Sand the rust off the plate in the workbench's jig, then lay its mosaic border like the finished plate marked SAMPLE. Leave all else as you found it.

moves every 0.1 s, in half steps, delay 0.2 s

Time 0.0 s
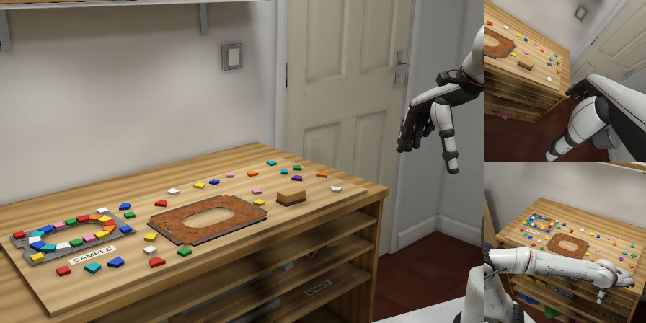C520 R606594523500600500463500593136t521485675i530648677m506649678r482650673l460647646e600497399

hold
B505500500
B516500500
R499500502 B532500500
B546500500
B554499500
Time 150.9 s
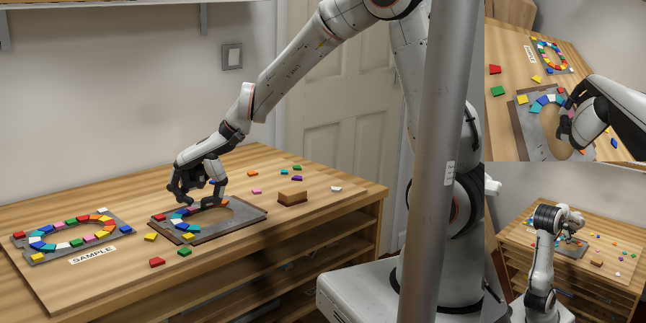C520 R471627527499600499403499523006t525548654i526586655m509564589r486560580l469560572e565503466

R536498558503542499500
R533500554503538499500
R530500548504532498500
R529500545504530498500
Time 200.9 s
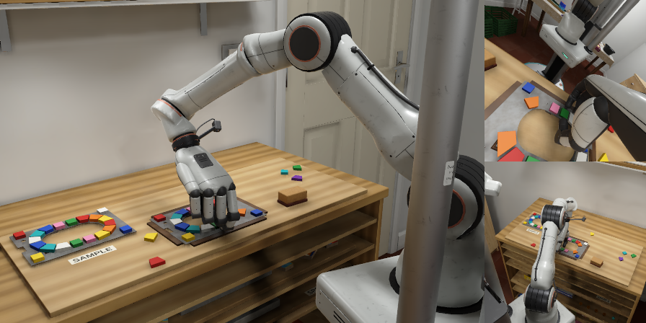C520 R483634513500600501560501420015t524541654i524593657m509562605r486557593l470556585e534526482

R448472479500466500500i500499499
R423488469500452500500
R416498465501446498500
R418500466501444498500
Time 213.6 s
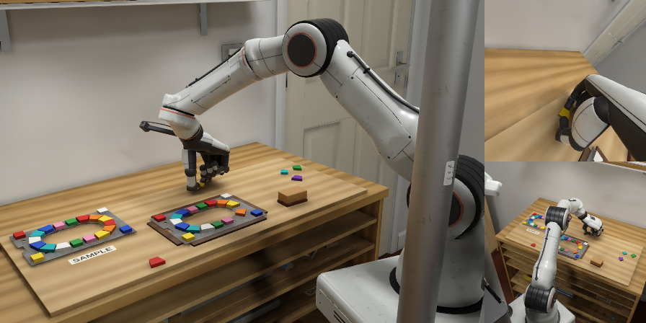C520 R469636578500600501540499592008t524545654i525587655m509561604r486557593l470555584e534529486

Rm500500495r500500496
Rm500500496r500501496l500501497
Ri501493498m500500496r500501496l500501497
R502500497m500500496r500501496l500501497
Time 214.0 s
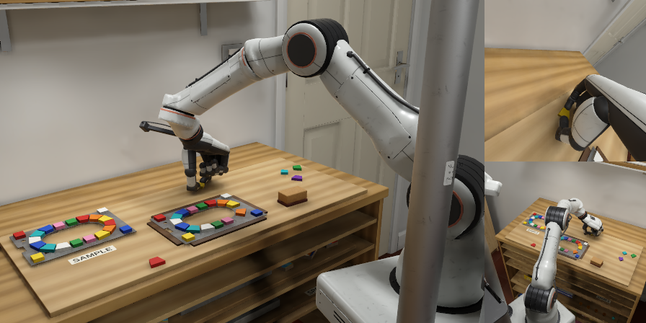C520 R469636578500600501540499592006t525546654i525586655m509561596r486557587l470556578e534529486

R502492497
R503482495499498502500t500506498m500502498r499501497l500501498
R507462488499492502500
R515450474500484500500
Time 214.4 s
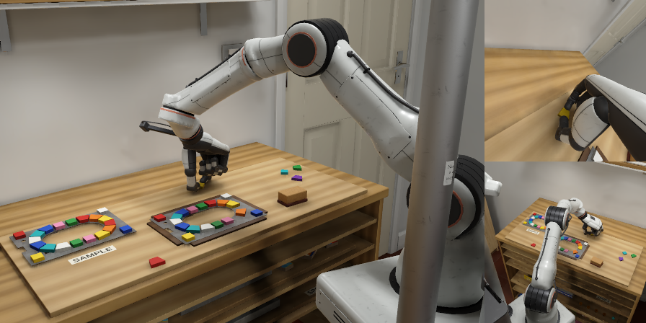C520 R469636578500600501540500592006t525546654i525586656m509561592r486558583l470558575e534529486

R527458449500466500500m500502498r500502499l500501499
R538478427500452500500
R544490417500444500500
R544496417500440500500r499502499
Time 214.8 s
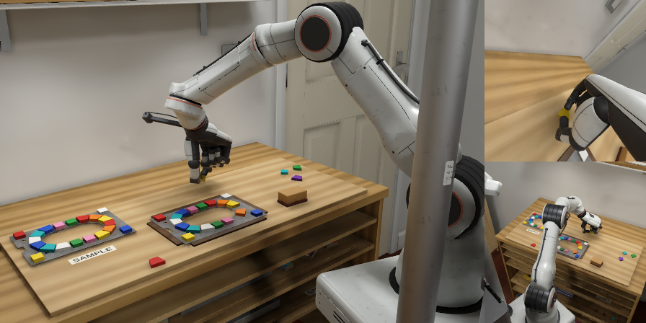C520 R471628572500600500527500596007t524546654i525586656m509563590r486559580l469559573e541519480

R542498420498440499500
R544500421497440501500
R540498428497444501500
R536498435497450501500
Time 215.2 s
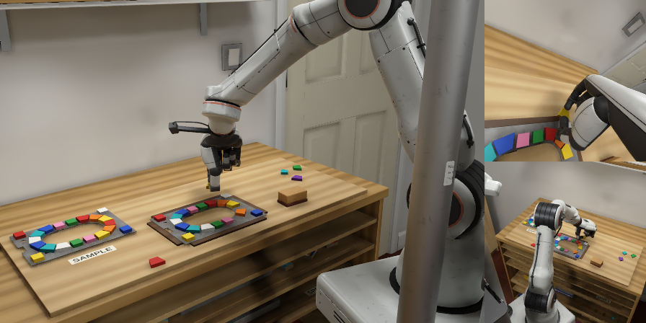C520 R480627554500600501483499599008t524546654i525586656m509564589r485561579l469560572e558506468

R529498445497458501500
R523500460497468501500
R517500471497478501500
R512502475498482499500
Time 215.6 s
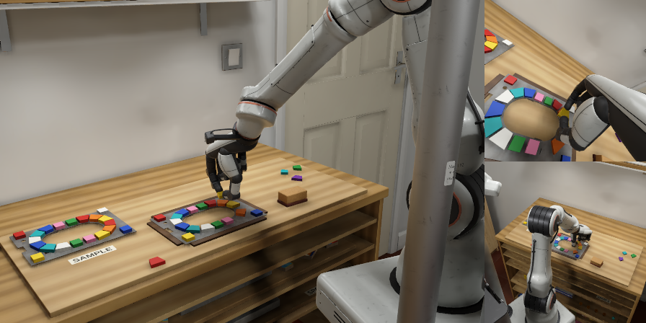C520 R487627540500600501447499585008t524546654i525586656m509564589r485561579l469560572e570500459

R512500475500484500500
R514500476497484501500
R514500476497482501500
R513502473498482499500
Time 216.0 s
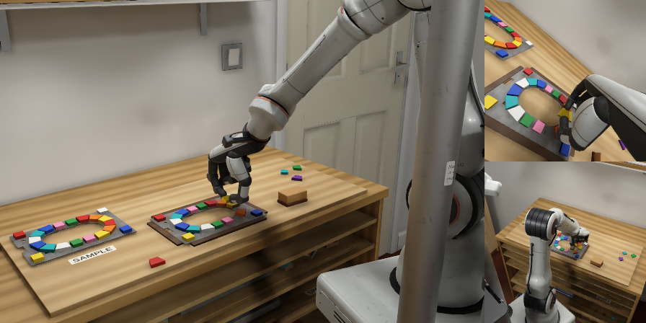C520 R490627534500600501435499576008t524546654i525586656m509564589r485561579l469560572e575499456

R513504473500484500500
R512508475499484502500
R512510475499484502500
R509510480500486500500
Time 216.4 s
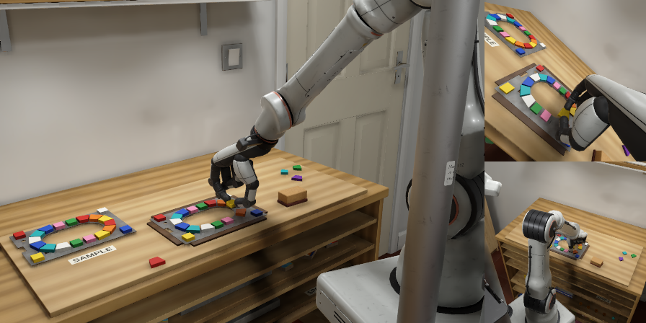C520 R493628529500600501427500568008t524546654i525586656m509564589r485561579l469560572e578498453

R507512488
R503510495
R503504499497498501500
hold
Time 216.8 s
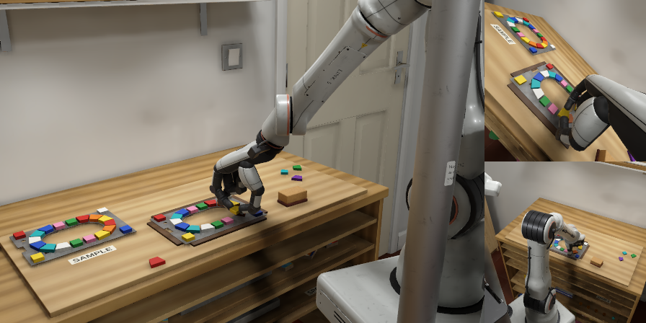C520 R495631525500600501420499560008t524546654i525586656m509564589r485561579l469560572e579498453

hold
hold
R501504498500502500500
R501508498500504500500
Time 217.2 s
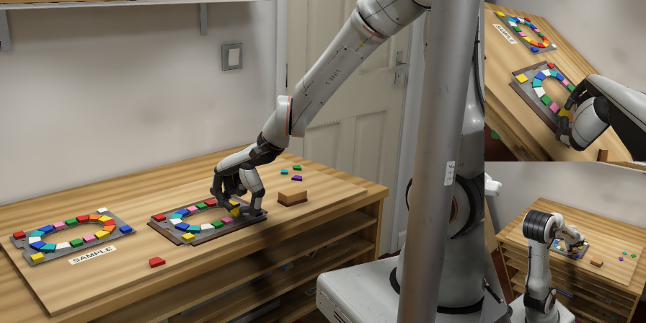C520 R495631524500600500420500559008t524546654i525586656m509564589r485561579l469560572e578498454

R501512498
R501514498
R503512499
R503506499500500500500t501505498i501495498
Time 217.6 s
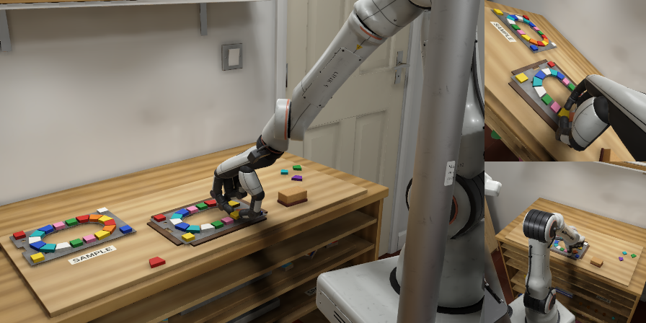C520 R495633524500600500421500561008t524546654i525586656m509564589r485561579l469560572e577498454

Rt500502499i500498499
Rt500499500i500501500
Rt500499500
Rt500498500i500502500
Rt500498500i500503500
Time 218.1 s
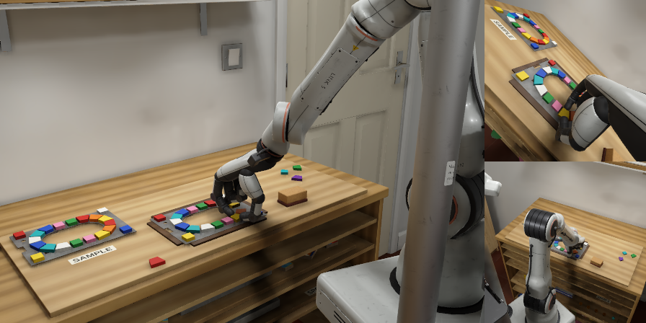C520 R495635524500600500421500561008t524545654i525586656m509564589r485561579l469560572e576498455

Rt500496500i499504500
Rt500497500i499504500
Ri499503500
Ri500502500m500498506r500498505l501498504
Rm500497510r501498505l500498504
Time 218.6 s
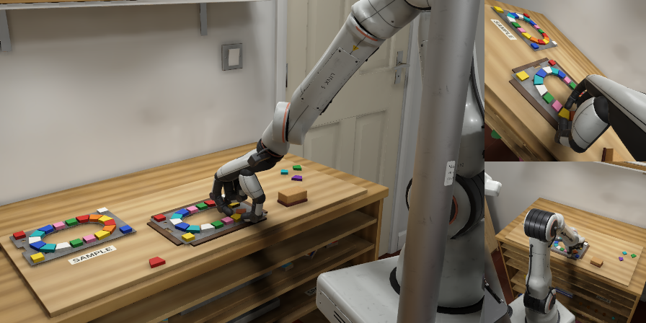C520 R495635524500600500421500561014t524541654i525590656m509564589r485561579l469560572e576498455

Ri500500501m500497511r501498509l500497508
Rm500500509r501498507l500499505
Rm499501506r499500505l501500504
Rm499501504r499500503l501500502
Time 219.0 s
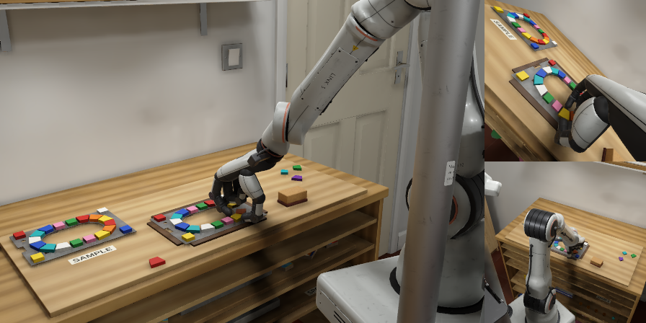C520 R495635524500600500421500561015t524540654i525593656m509562597r486559584l469557576e576498456

R500496500m500500502r499500503l501500502
R500490500l500500502
R501482498m500500501r500499502l500500502
R497474494
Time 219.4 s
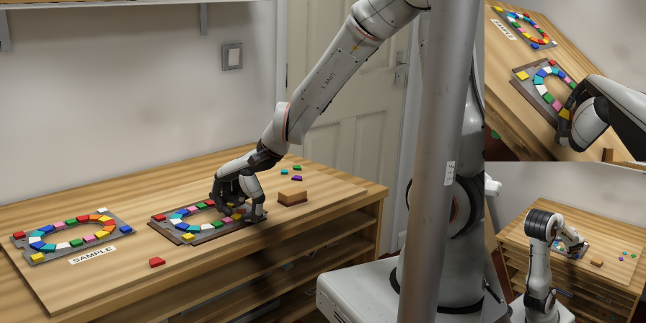C520 R495635524500600500421500561015t524540654i524592657m509562605r486558592l469556582e576498455

R491468488500502500500l501499501
R487470483500504500500l501499501
R484482477500504500500
R479492472500504500500
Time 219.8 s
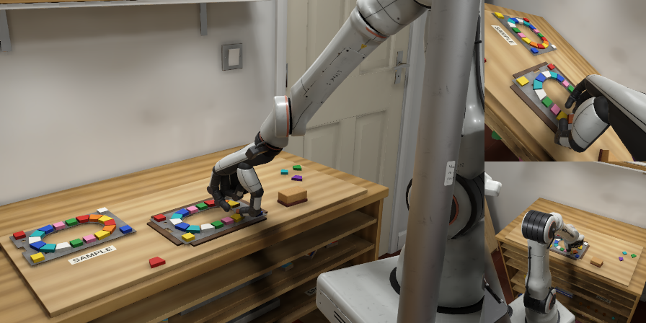C520 R494630523500600500421500561015t524540654i524592657m509562605r486557594l469556584e579498452

R479496469500504500500
R477496468500506500500
R477498468500506500500
R472498465500506500500
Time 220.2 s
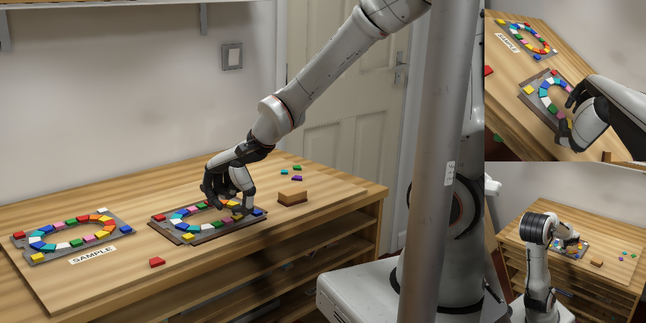C520 R490628518500600501423500563015t524540654i524592657m509562605r486557594l470555585e580497450

R468498460499506502500
R467500458499508502500
R465500457500508500500
R454500443500512500500
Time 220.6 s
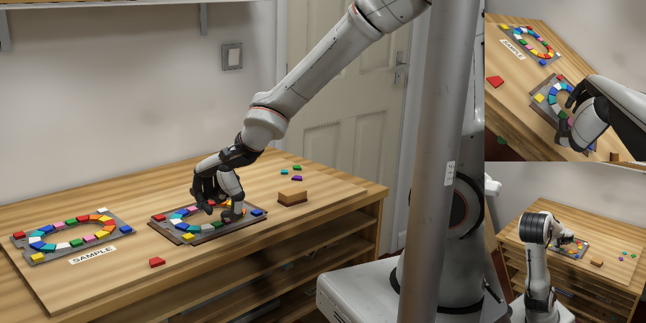C520 R483627510500600501426500567015t524540654i524592657m509562605r486557594l470555585e579497449

R442498429499514502500
R439500423499514502500
R437500422500514500500
R437502422500514500500
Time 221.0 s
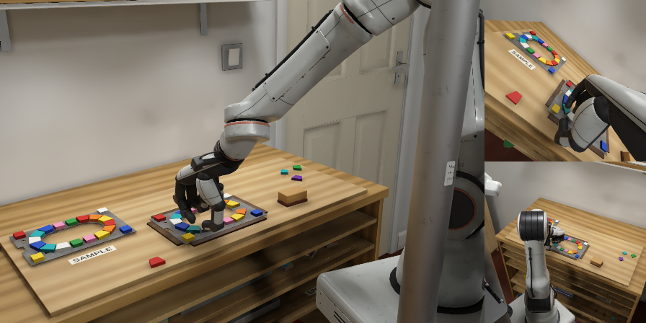C520 R475627500500600501431500572015t524540654i524592657m509562605r486557594l470555585e574498449

R440504424497512501500
R455514442497508501500
R469520461499506502500
R484520479
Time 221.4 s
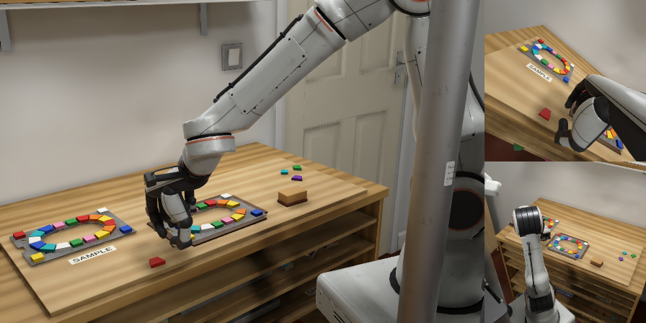C520 R459628481500600501440499580015t524540654i524592657m509562605r486557594l470555585e564500447

R497516494
hold
R502502501
hold
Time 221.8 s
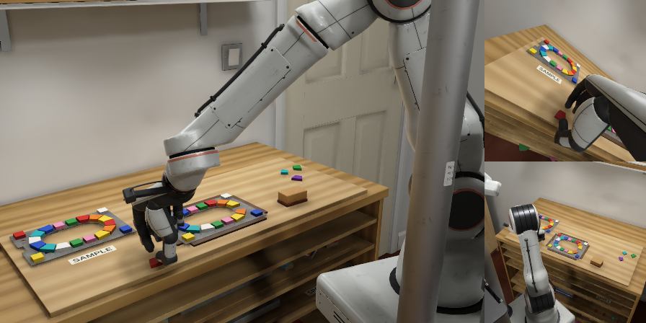C520 R454632475500600501443499582015t524540654i524592657m509562605r486557594l470555585e557502446

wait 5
R502500501
hold
R502498501
hold
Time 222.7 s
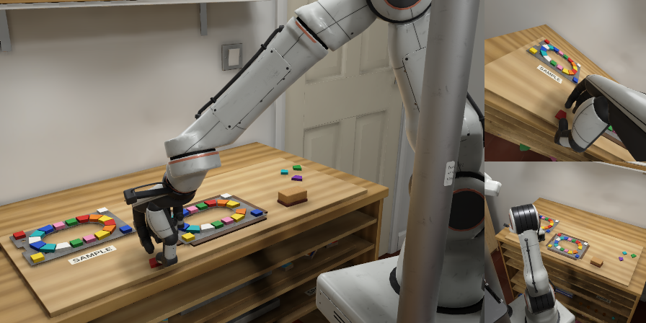C520 R454632475500600501442499582015t524540654i524592657m509562605r486557594l470555585e557502446

R502500501
R502506501498502499500
R502514501
R502516501
R503514499
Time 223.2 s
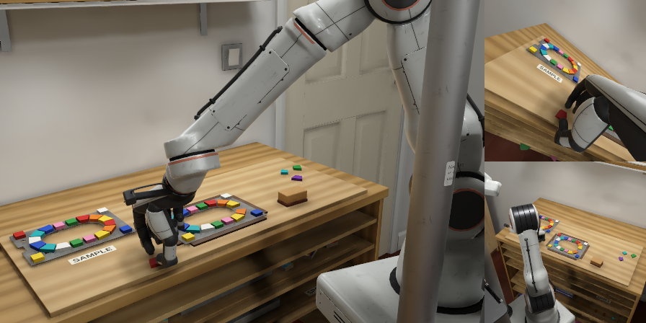C520 R454634475500600500443500582015t524540654i524592657m509562605r486557594l470555585e557502446

R503510499
R502506501
hold
hold
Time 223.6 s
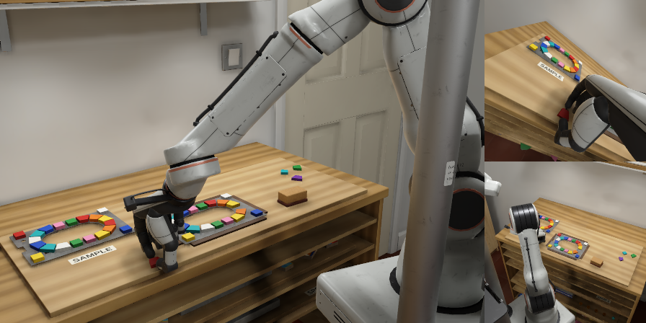C520 R454636475500600500443500582015t524540654i525592656m509562605r486557594l470555585e555503446

Rt500503500i500498501
Rt500508500i500493501
Rt500501500i500500501
Rt500502499i500497499m500500498r500501498l500500498
Rt501504498i501495498m500499495r500500496l501500496
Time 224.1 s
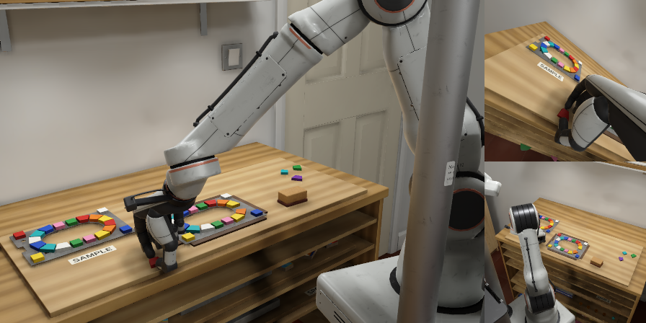C520 R454636476500600500443500582011t524543654i525591656m509562605r486557594l470555585e554503446

Rt501507498i501493498r500500496l501501496
Rm500500495r500500496l501501496
Ri501494499m500500495r500500496l501501496
Rm500500496r500501496
